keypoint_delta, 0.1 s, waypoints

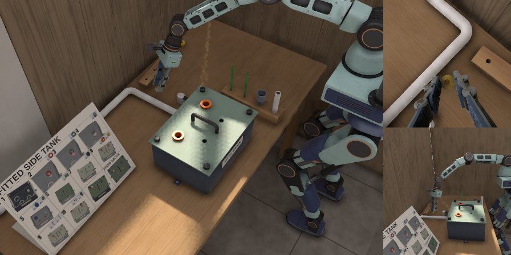R -144 1251 1242, -32 94 -14, -41 0 91, 26. Base. Camera 1324, -1 78 63, 100 1 0

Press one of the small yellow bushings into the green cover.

R516462469489501526511501479 B500500500
